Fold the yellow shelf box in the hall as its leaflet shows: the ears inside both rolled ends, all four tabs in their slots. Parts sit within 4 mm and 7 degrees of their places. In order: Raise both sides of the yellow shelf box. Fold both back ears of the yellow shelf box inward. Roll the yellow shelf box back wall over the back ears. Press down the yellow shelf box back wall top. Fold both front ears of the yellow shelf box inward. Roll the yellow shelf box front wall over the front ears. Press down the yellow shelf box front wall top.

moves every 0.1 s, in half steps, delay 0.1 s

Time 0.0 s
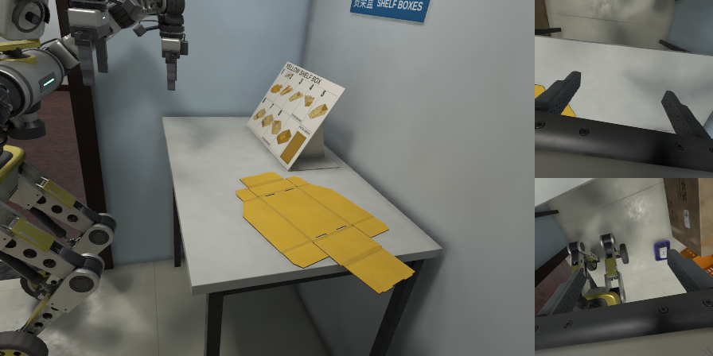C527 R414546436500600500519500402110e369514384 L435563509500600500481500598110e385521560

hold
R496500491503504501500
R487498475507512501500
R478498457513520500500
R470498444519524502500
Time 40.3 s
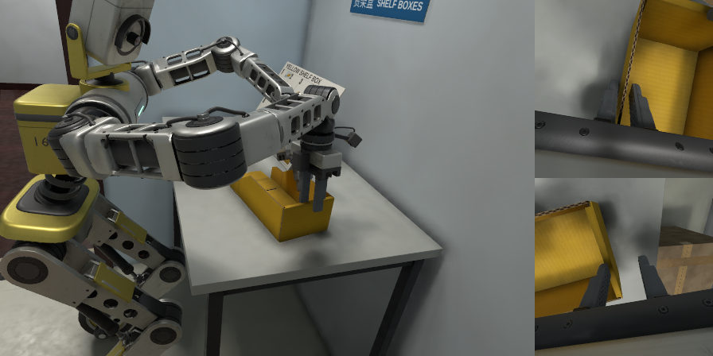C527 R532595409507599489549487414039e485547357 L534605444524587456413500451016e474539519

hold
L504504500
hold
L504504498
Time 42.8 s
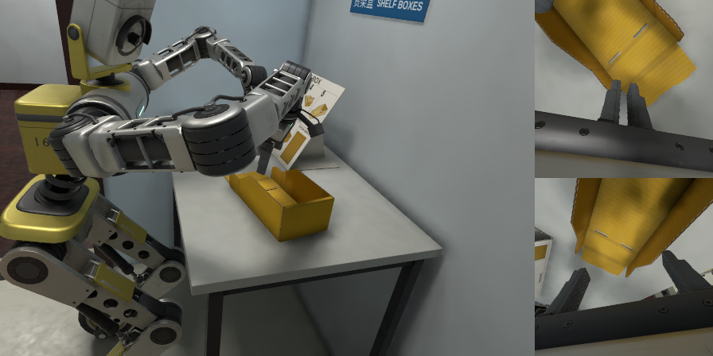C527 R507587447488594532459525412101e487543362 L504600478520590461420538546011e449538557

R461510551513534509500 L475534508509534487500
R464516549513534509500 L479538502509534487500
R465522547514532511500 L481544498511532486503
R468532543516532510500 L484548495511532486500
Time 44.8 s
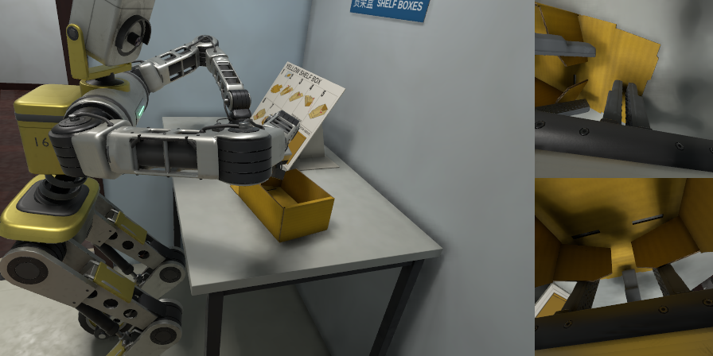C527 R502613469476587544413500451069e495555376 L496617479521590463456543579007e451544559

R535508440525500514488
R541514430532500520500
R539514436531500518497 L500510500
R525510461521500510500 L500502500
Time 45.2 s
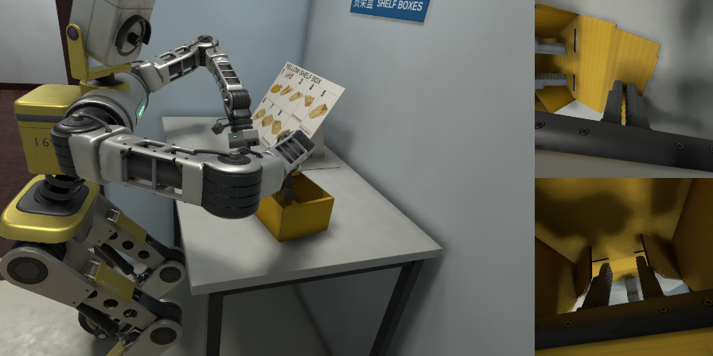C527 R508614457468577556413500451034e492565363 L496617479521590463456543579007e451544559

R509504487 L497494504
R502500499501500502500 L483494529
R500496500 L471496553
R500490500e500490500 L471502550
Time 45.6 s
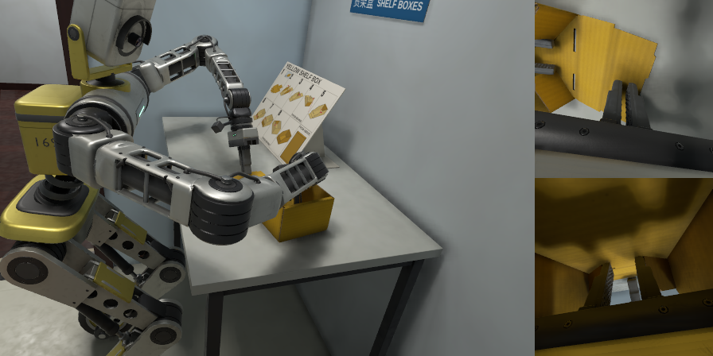C527 R511616452465569563413500451031e489569358 L495616481521591463455542579008e449544561

R500484500 L480508532
R502484499 L493508513
R502488499 L502506499
R502492499
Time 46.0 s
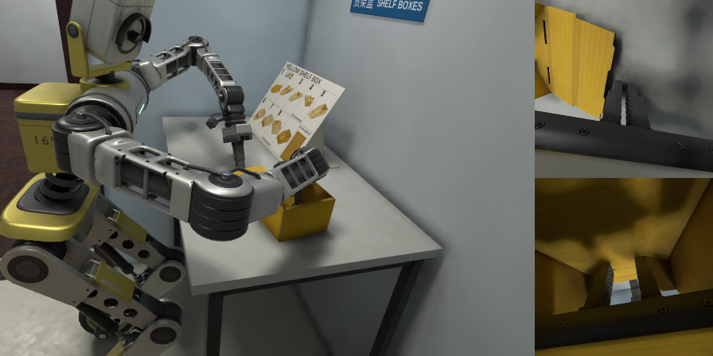C527 R511612452464569563413500451030e489567358 L491617488521591463455542579007e442546566

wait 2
R500500500
hold
L500500500
L498498501
hold
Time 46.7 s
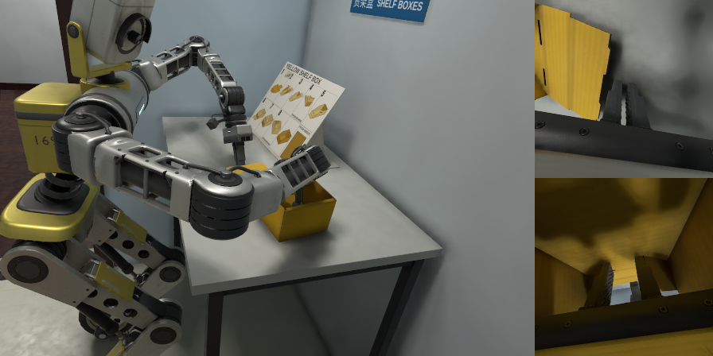C527 R511612452464569563413500451030e489567358 L491617488521591463455542579008e442546566

hold
hold
L509500487
R500502500 L517500476
R500514500 L514498479
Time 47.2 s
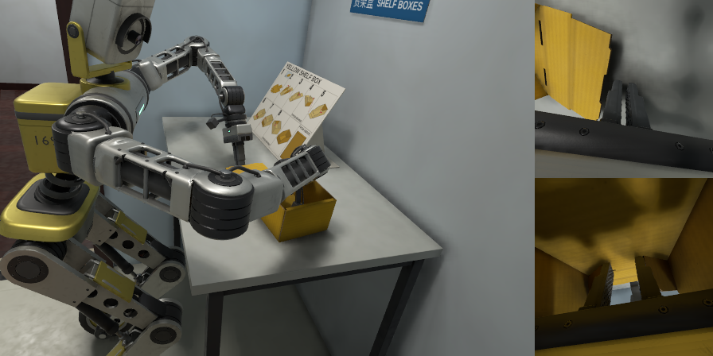C527 R511612452464569563413500451030e489567358 L491617487521591463455542579007e443546566

R498526501 L508494489
R497530504 L505484493
R497528504 L507474492500500500507
R498518501 L504468491
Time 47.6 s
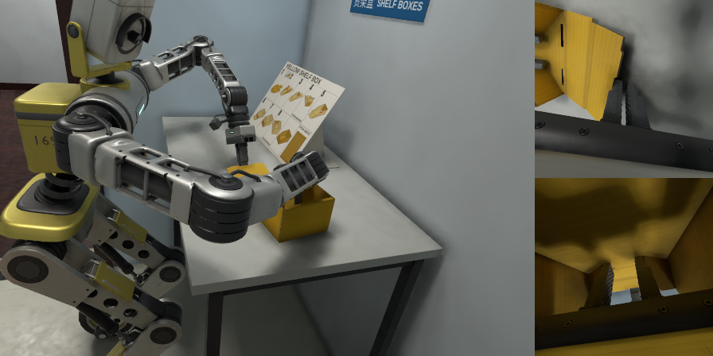C527 R511616452465570563413500451030e489569359 L493615484521591463455542579007e446545563

L504466491500502500519
L506464490
R499518498497500499490 L509462487500500500520e502478486
R499512498497500499490e500498500 L512464483
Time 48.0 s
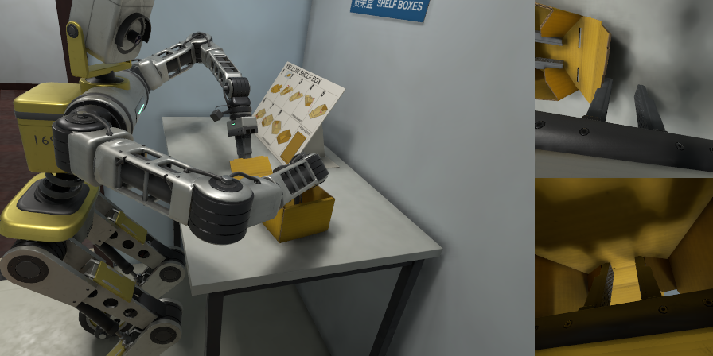C527 R511616452465569564413500451030e489570359 L494607482520591463456542579045e446541561

R498508496496500500490e500494500 L515466477504500503509
R499508498497500499490e500496500 L523470462506500504500
R499512498498500501495e500502500 L532476444508500503500
R499514498498500501490 L538490434510500506500
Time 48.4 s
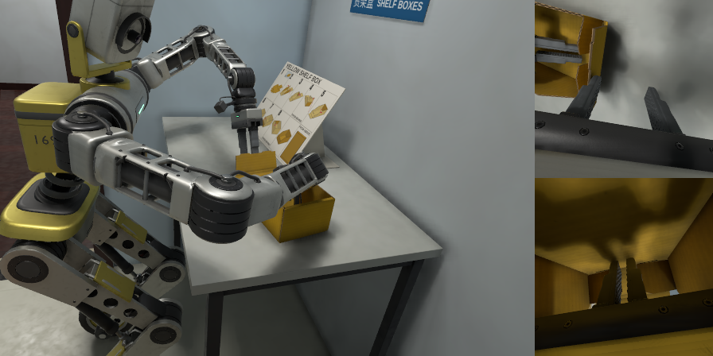C527 R511616452465569563413501451010e489569359 L498600475519592466455539581060e453535552

L541506430511500508500
R499516498 L538522434513500507500
R502512495497500499515 L532532444517500507500
R516492470495500498500 L520536468521500512500
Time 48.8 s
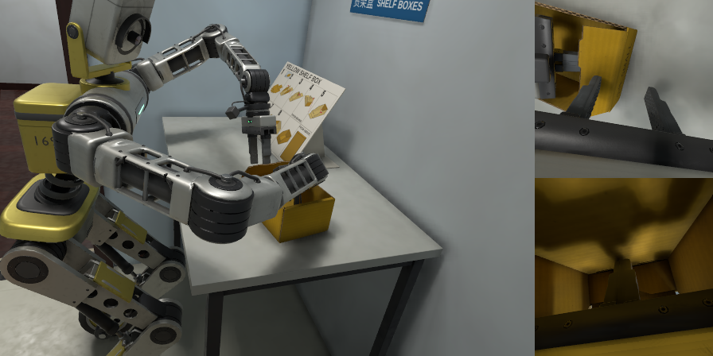C527 R511616452465569563413500451000e489569359 L505601463514595474453530583059e463533539

R530466445491500496527 L504536496525500514496
R535438440485500492500 L497532508528500515500
R529426447478500487504 L497528508528500515487
R529422452472500485500 L497530504526500516500
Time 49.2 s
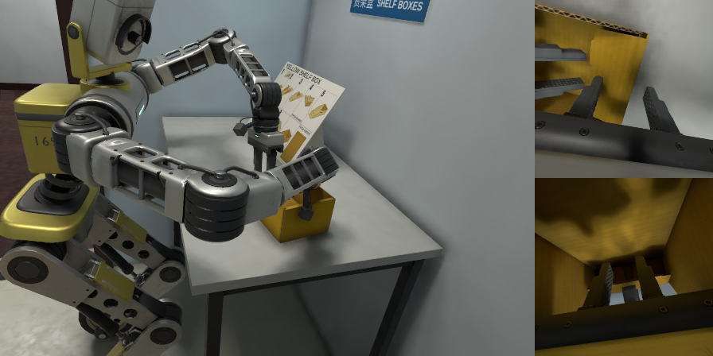C527 R516607442468575557413500451036e487562355 L507608459504600493451508587047e471535522

R529422452470500484507e495434507 L499530503522500513490
R529426447470498484500e494438510 L501526502521500510500e512510452
R533430441472500485515e493448508 L501520502518500509489
R539442431475500486500e491458504 L499512503510500506500
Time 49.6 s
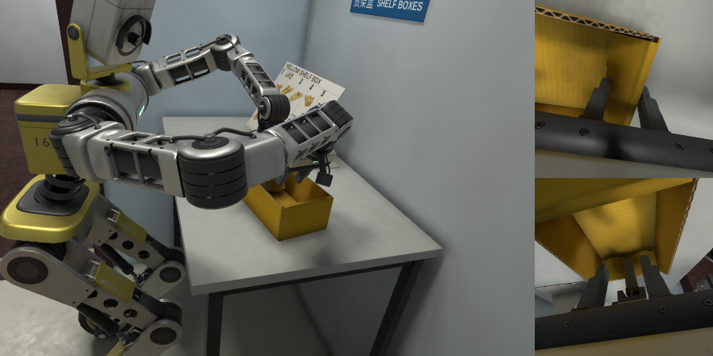C527 R522593432476588542413500451043e486552356 L507613459496600508451491587037e474537514

R542454427475500486516 L496508506504500503490
R537466436479500488500 L496508509
R529476452485500492506 L496508511503500501490
R515490472 L496508511504500503490
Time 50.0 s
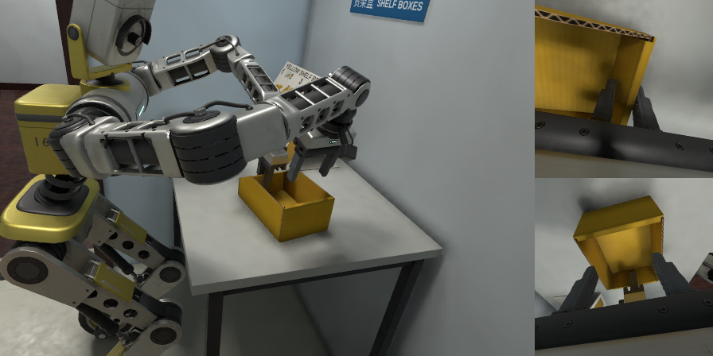C527 R531581416486596524413500451080e485544357 L507613459494599510451488587021e474537512

R504498491 L495510512504500503490
L496514511
L497518508506500504500
L496526506
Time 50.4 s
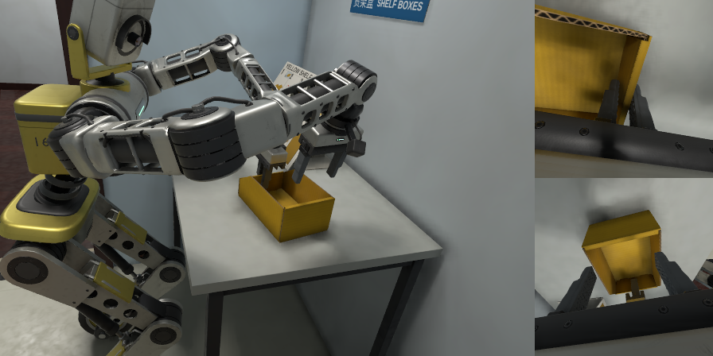C527 R532580414487597523413500451080e484543357 L507613460495599510451489587014e474537513

L496532506
L498526505
L498518505
hold
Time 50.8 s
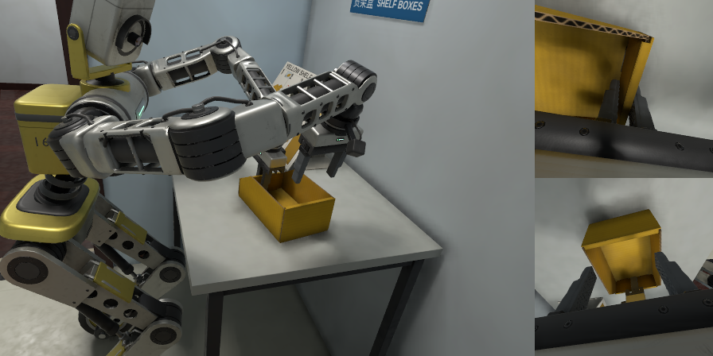C527 R532580414487597523413500451080e484543357 L507616460494599511451487586014e474538512

L498516505504500503510
hold
hold
hold
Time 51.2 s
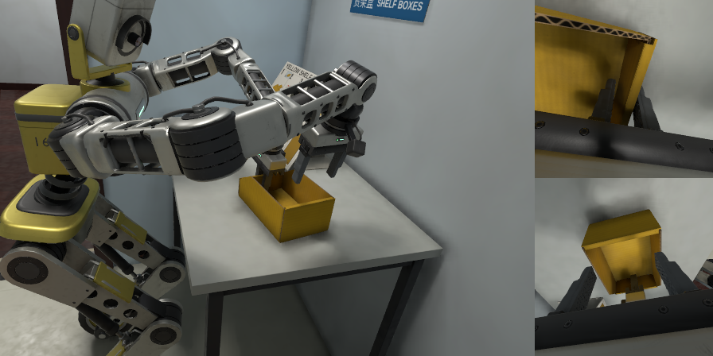C527 R532581414487597523413500451080e484543357 L506617460493599512452486586024e475539512

L499508503500500500500
hold
hold
L500506504501500502495
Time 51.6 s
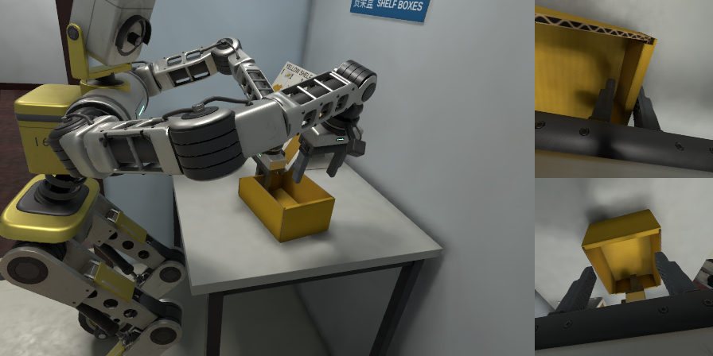C527 R532580414487597523413500451080e484543357 L506617460494599512452487586024e475539512

hold
L500508504
L500504504
L500494504
L500484504503500501522
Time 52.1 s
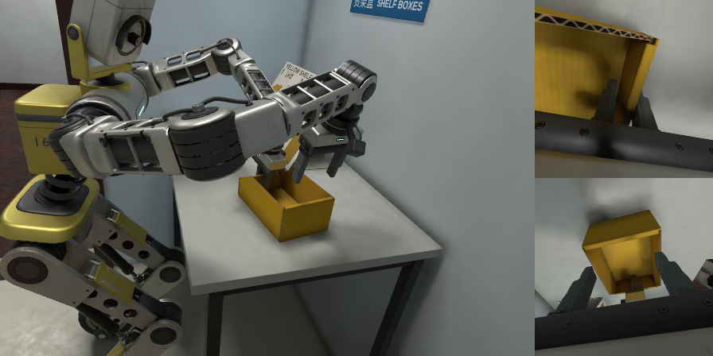C527 R532581414487597523413500451080e484543357 L506617460493599512452486586020e475539512

L501482502
L500488500500500500500
hold
L500500500
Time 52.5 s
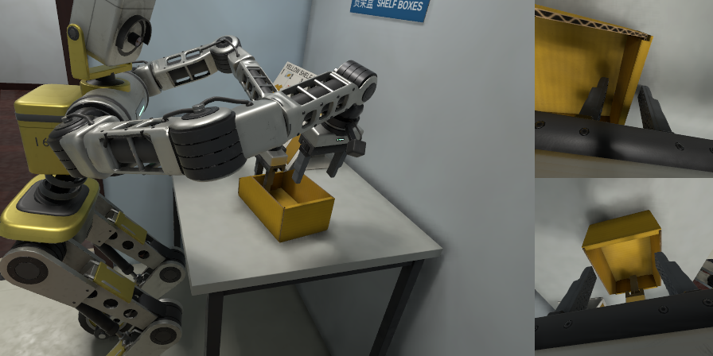C527 R532581414487597523413500451080e484543357 L506614461493599512452486586042e474538512

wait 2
L498458505
L495422512
L491434518e479462520
L488474520
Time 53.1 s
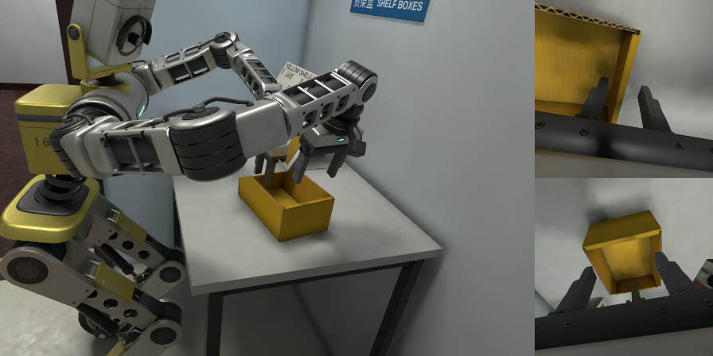C527 R532581414487597523413500451080e484543357 L506606462493599512452486586042e472534514

L492508515
L496528506
L501532502
L499534503
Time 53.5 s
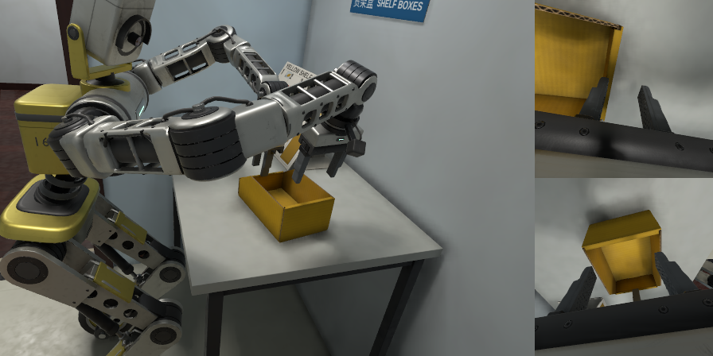C527 R532580414487597523413500451080e484543357 L504604464494599512452487586041e471532517

hold
hold
L499510503
L499484503504500503505
